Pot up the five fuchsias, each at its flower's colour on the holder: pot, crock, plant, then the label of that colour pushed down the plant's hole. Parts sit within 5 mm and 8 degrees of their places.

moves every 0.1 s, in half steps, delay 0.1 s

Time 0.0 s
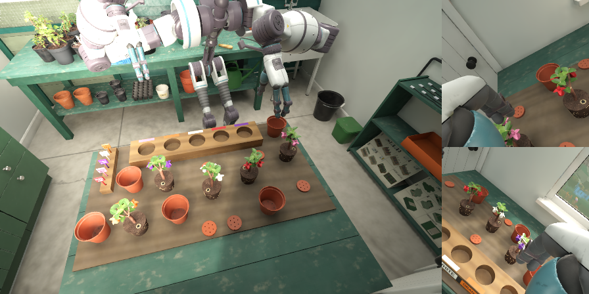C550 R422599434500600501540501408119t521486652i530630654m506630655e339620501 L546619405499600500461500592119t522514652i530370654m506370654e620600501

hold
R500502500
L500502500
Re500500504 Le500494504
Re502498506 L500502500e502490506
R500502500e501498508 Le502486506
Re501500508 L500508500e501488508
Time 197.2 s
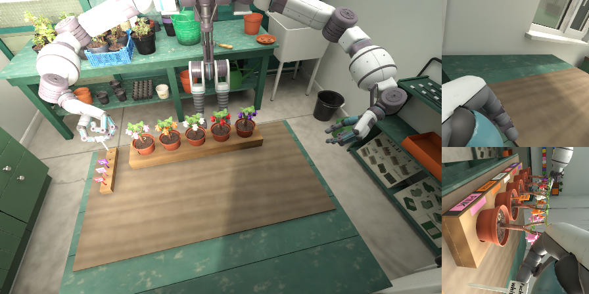C550 R387637377520561423598496522012t524535632i526580634m509555579e317594517 L615654393426564520527501596021t521471654i522413655m509446593e640590511

R564398526498498500500
R566400527
R566400527498498500500
R568402529
R574410531498498498500e499474486
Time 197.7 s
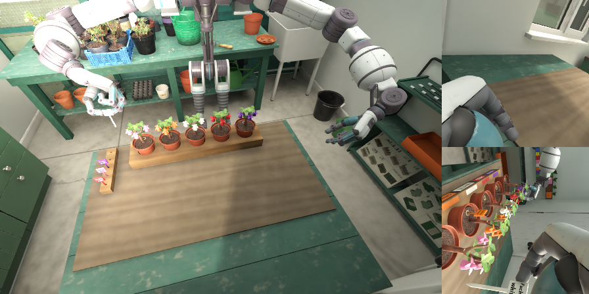C550 R404611384520560422597497522012t524535632i526580634m509555579e314584516 L615654393426564520527501596021t521471654i522413655m509446593e640590511

R582416534496500498500e501482484
R592432538e508498476
R601454543498498500500e512512467
R607488543498498500500e517522463
R609520544
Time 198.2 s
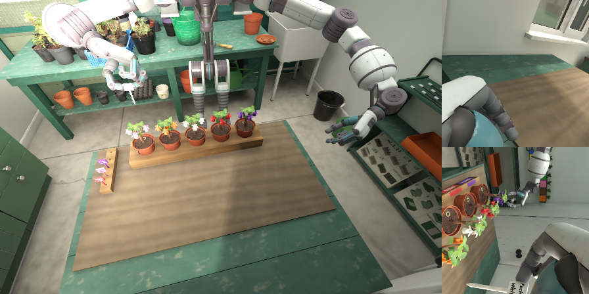C550 R428597395520558421597497522012t524535632i526580634m509555579e317584509 L615654393426564520527500596021t521471654i522413655m509446593e640590511

R601546541498498498500
R592570538498498498500
R582586534498498500500
R576592531
R574594527498500500500
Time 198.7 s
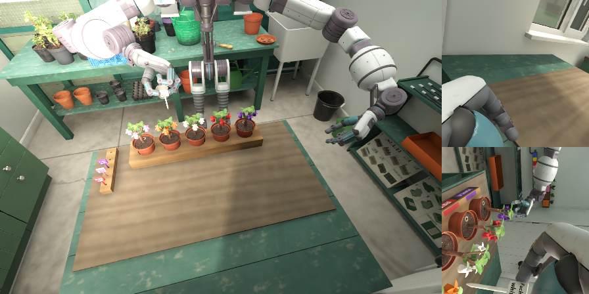C550 R452614404521557420597497523012t524535632i526580634m509555579e324599501 L615654393426564520527501596021t521471654i522413655m509446593e640590511

R574594525498500500500
R573594517
R568586509498500500500
R550566495
R529540488
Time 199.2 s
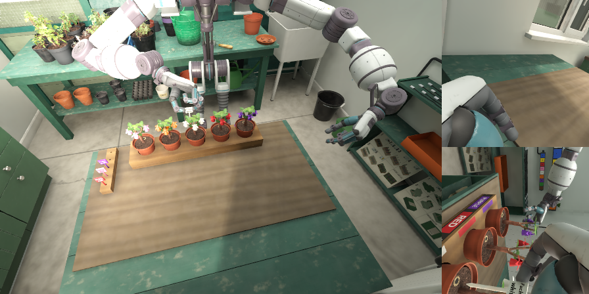C550 R470636407520555419597498523012t524535632i526580634m509555579e336620498 L615654393426564520527501596021t521471654i522413655m509446593e640590511

R511518489
hold
hold
hold
R500500494502500500500
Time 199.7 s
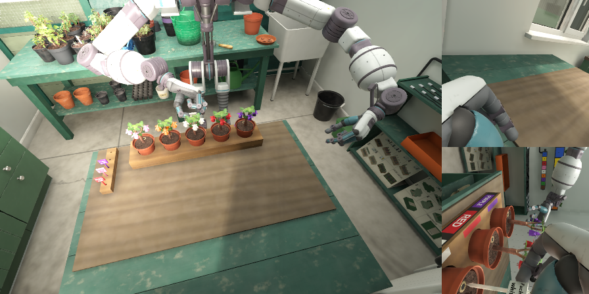C550 R471639406520555419597497523012t524535632i526580634m509555579e338622497 L615654393426564520527501596021t521471654i522413655m509446593e640590511

R499502488504500498500
R499504490504500498500
R498506496
R500508500
R500510500
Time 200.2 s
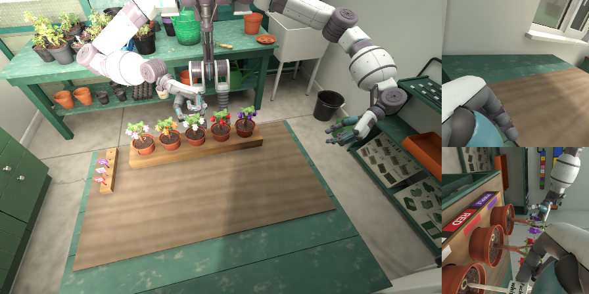C550 R471640404521557421597496523012t524535632i526580634m509555579e338621496 L615654393426564520527501596021t521471654i522413655m509446593e640590511

R500510500
R500508500
hold
hold
hold
R500508498
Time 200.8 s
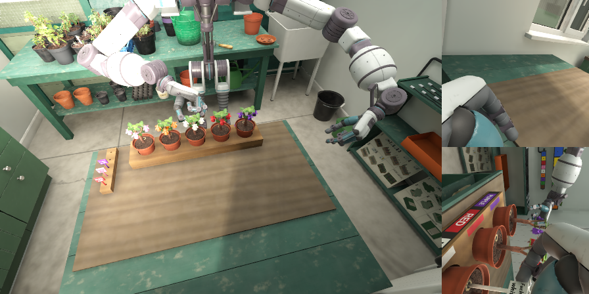C550 R471641404521557421597496523012t524536632i526581634m509555579e338622496 L615654393426564520527501596021t521471654i522413655m509446593e640590511

R502514498
R502520498
R502522498
R500524498
R500526498t502506499i501492497
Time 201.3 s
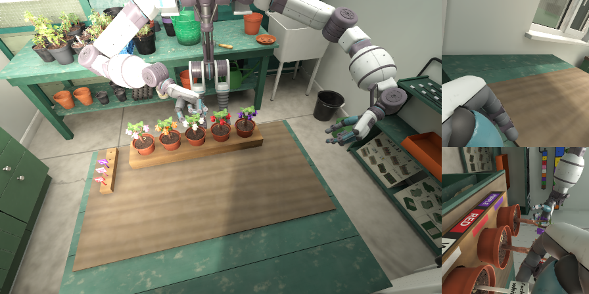C550 R471645404521557421597496523012t523536632i526581634m509555579e339623497 L615654393426564520527501596021t521471654i522413655m509446593e640590511

R500524498
R500520498
R500516498
R500514498
R500510500
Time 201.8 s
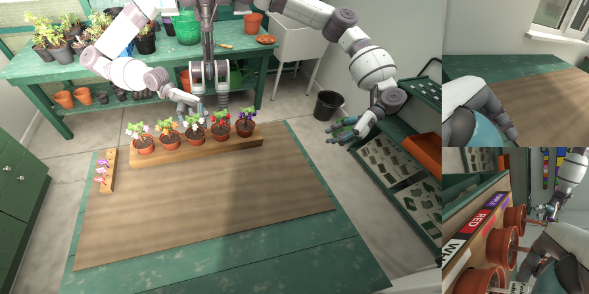C550 R472649404521557421597496523012t523535632i526580634m509555579e340625498 L615654393426564520527501596021t521471654i522413655m509446593e640590511

hold
hold
hold
R500500500
hold
hold
hold
R500500500
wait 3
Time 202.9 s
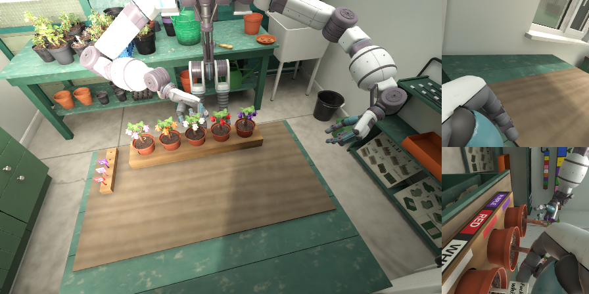C550 R472650404521557421597496523012t523535633i526580634m509555579e340625498 L615654393426564520527501596021t521471654i522413655m509446593e640590511

Rt502505498i501495498
Rt500501500i500498500
Rt500499500i500501500
hold
Rt500499500
Rt500498500i500501500
Rt500496501i499503500
Rt500493502i499506500m500499505
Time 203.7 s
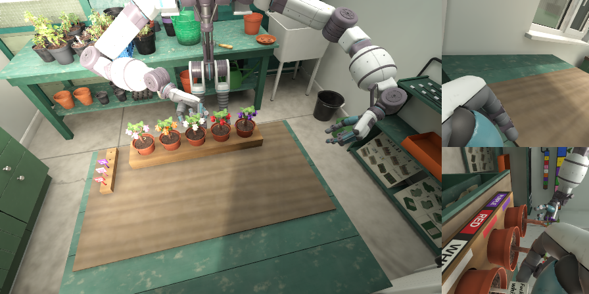C550 R472650404521557421597496523015t523533633i526582635m509555579e340625498 L615654393426564520527501596021t521471654i522413655m509446593e640590511

Rt501496500m500500507
Ri500503500m500500507
R500500504t501501499m500500508
R497496516m500500506
R492488528m500499505
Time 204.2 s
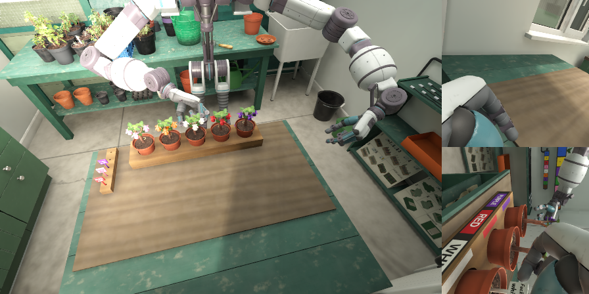C550 R472650405521557421597496523023t524528633i525588635m509555589e339625499 L615654393426564520527501596021t521471654i522413655m509446593e640590511

R489472541m500500503
R489448547
R490416533
R485396509t500497500i499502500
R457404483t500496500i499503500
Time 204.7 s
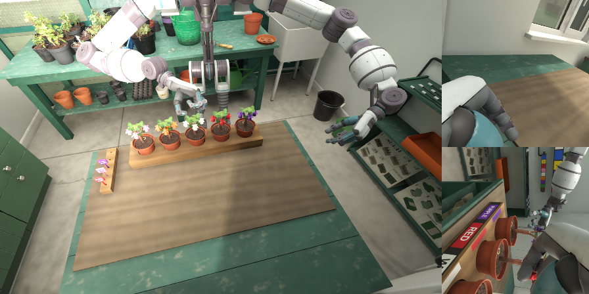C550 R469636414521557420597496523022t524529633i525588635m509555593e333617500 L615653393426564520527501596021t521471654i522413655m509446593e640590511

R426426463500500502500t500497500
R399450451
R389466448
R383480446500500500500
R386488444
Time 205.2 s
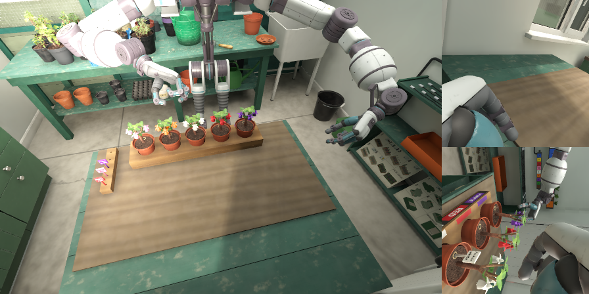C550 R447621403520557420597497523027t524526633i525591635m509555593e320594507 L615654393426564520527501596021t521471654i522413655m509446593e640590511

R386494442500500502500
R386498444
R386504444
R385510446500502502500
R387520448
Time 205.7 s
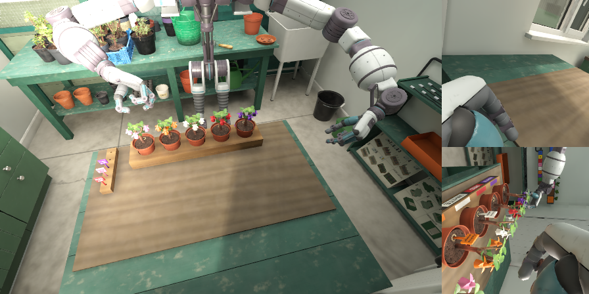C550 R416620389520557421597498523027t524526633i525591635m509555593e315585515 L615654393426564520527501596021t521471654i522413655m509446593e640590511

R389532448
R395548449
R403564453500502502500
R419584460
R434600467500502504500e517546491
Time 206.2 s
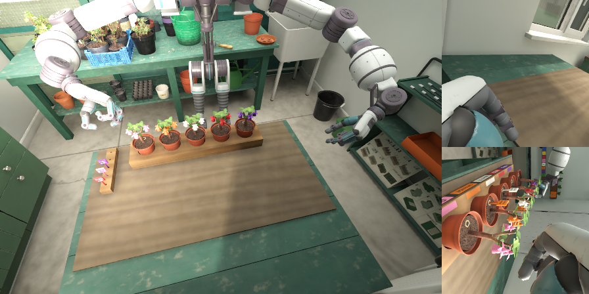C550 R391630377520557421597498523027t524526633i525591635m509555593e316590516 L615654393426564520526501596021t521471654i522413655m509446593e640590511

R455610479e519550491
R473602488e519548493
R490582495e514538497
R498548498
R502522500
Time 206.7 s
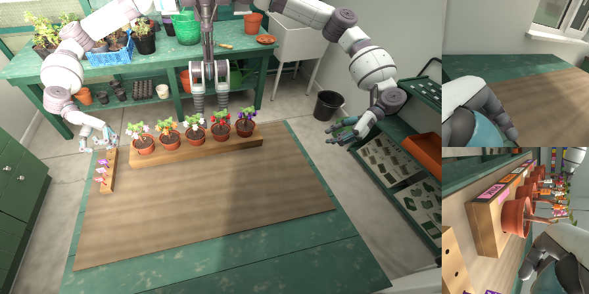C550 R380655372519557420597500523027t524525633i525591635m509555593e321603514 L615654393426564520527501596021t521471654i522413655m509446593e640590511

R500508502
hold
hold
R501508492502500498500
R503514482504500496500t500502500i500498500
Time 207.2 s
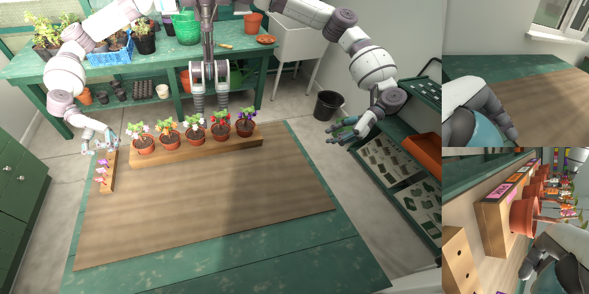C550 R380657372518558420598500522027t524525633i525591635m509555593e321604513 L615654393426564520527501596021t521471654i522413655m509446593e640590511

R506522472506500494500t500501500i500499500
R506524466508500495500t500504499i500497499m500500498
R506522470t500502500i500498500m500499500
R506518478t500502500i500498500m500500499
R503510490t500500501i500500501m500500501
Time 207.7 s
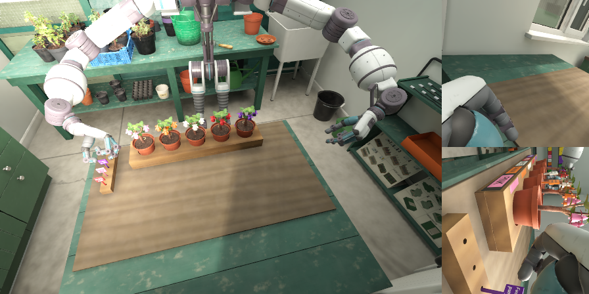C550 R382663365521561423597495523022t524528633i525588635m509554592e327611506 L615654393426564520527501596021t521471654i522413655m509446593e640590511

Rt500503500i500497500
Rt500506500i501493500
Rt500509500i501490500
Rt500508500i501495500
Rt500496500i500500499
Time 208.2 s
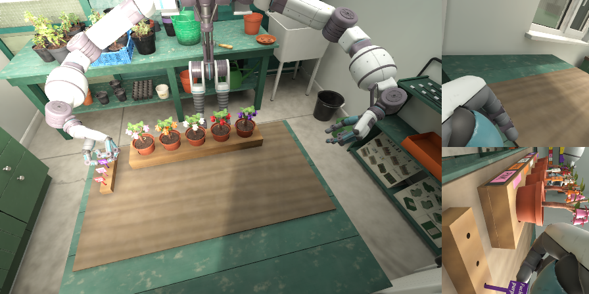C550 R382664364520561423597495522013t524534634i526581636m509554593e327611506 L615654393426564520527501596021t521471654i522413655m509446593e640590511

Rt501498498i501497498m500500499
Rt501502497i501494497m500499496
Rt501506498i501493498
Rm500500496
Rt500507498i501492498m500500496
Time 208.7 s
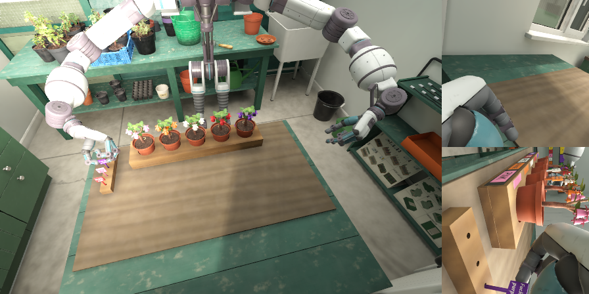C550 R382664364520561423597495522013t525534632i526580634m509554589e327611506 L615654393426564520527501596021t521471654i522413655m509446593e640590511

Rm500500496
Rt500507498m500500496
Ri501491497m500500496
R500498500
R500484498m500500496
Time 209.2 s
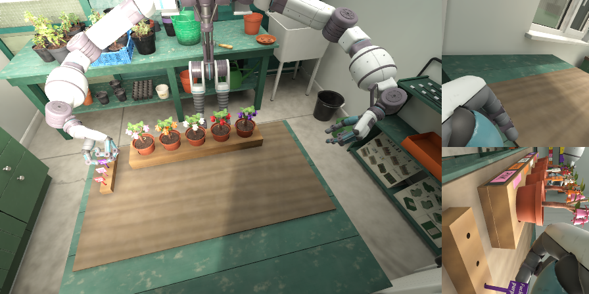C550 R382664364520561423597495522012t524535633i526579635m509554584e327611506 L615654393426564520527501596021t521471654i522413655m509446593e640590511

R498466498
R498444498e486468499
R498428498m500502498e482460499
R498404498e482454499
R498390498e482454499
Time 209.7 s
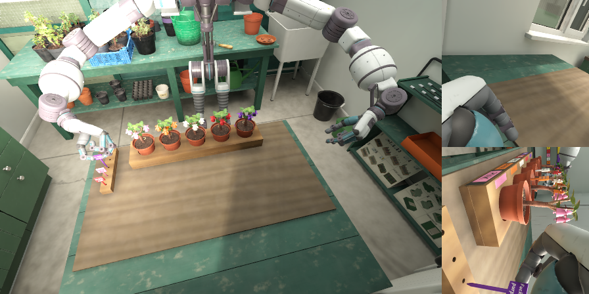C550 R381651363520561423597496522013t524534633i526579635m509555579e324603506 L615654393426564520527501596021t521471654i522413655m509446593e640590511

R502376498e482450499
R508384505500500500500e484454499
R535394514e484458503
R564408526498498500500e488464505
R590436538498498500500e489474507
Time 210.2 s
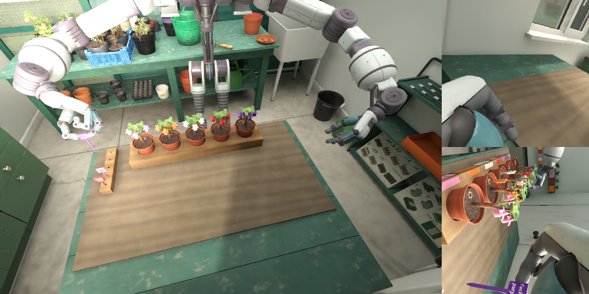C550 R386621365520561423598496522013t524534633i526579635m509556578e320592506 L615654393426564520527501596021t521471654i522413655m509446593e640590511

R603448541
R611472546
R611476546498498498500
R611480546496498498500
R613486548e507500482
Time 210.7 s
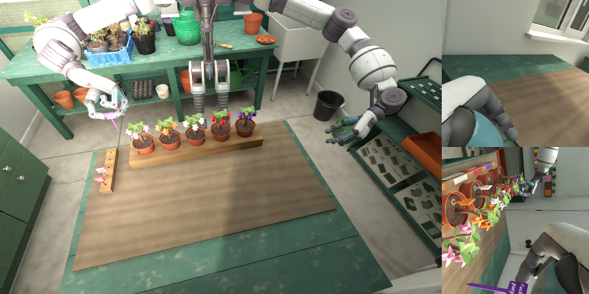C550 R413611376520559422597496522013t524534633i526579635m509556578e319589505 L615654393426564520527501596021t521471654i522413655m509446593e640590511

R615492548498498500500
R615492548
R615496548
R613496546
R613498546498498500500
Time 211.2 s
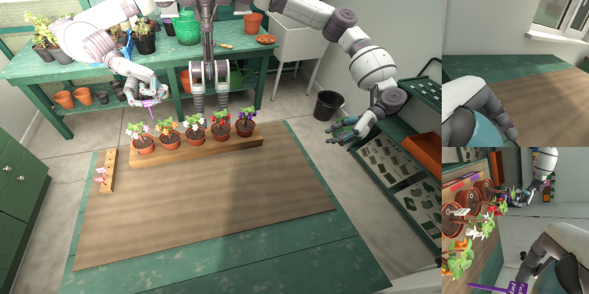C550 R443609389520558421597497523013t524534633i526579635m509556578e325594496 L615654393426564520527501596021t521471654i522413655m509446593e640590511

R613502548
R613504548
R613502548498498500500
R615504548
R615506548
